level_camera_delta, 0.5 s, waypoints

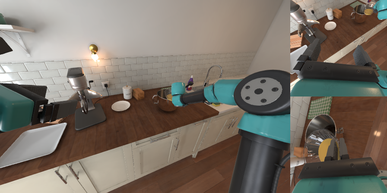R 284 369 686, 40 61 69, 67 31 -67, 10. L -238 131 220, 18 40 90, 92 25 -30, 94. Camera 618, 0 48 88, 100 0 0

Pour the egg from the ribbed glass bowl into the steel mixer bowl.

R593494552501508500490 L500500500
